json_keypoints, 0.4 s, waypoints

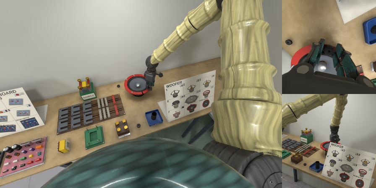R 707 -305 128, 0 0 -100, -73 68 0, 36. Base. Head -19 52. Camera 121 -26 847, 58 -20 -79, -33 -94 0
{"arm": {"points": [706.5, -305.3, 248.1, 727.8, -324.6, 128.2, 686.4, -286.2, 128.0]}, "base": [0.0, 0.0, 0.000], "head": [-0.334, 0.908]}

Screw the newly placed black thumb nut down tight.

{"arm": {"points": [706.2, -304.9, 248.4, 734.7, -301.6, 128.5, 678.7, -308.8, 128.3]}}
